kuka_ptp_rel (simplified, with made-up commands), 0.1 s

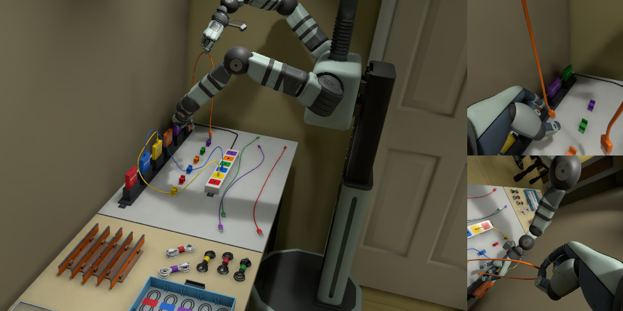R joints 132 17 77 81 47 -33 -98, 523 39 448, 34 0 -94, 1 100 0, 0, tips 14 33 91, 16 44 92, 5 38 53, -8 36 47. L joints 112 6 2 79 -41 -11 -4, 567 54 151, -29 -50 -82, -89 46 4, 14, tips 13 -21 104, 13 -58 106, 5 -36 62, -8 -34 56. Torso joints 769. Base. Camera 52 1710 945, 17 -87 -46, -97 -24 10

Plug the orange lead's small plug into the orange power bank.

L: PTP_REL {A1 -0.09, A2 -0.04, A3 0.07, A4 -0.21, A5 0.04, A6 -0.07, A7 0.11}
L: GRIP(12.4)
L: SET_thumb({thumb_x 0.8, thumb_y -1.8, thumb_z -0.1})
L: SET_index({index_x 0.1, index_y 2.4, index_z 0.0})
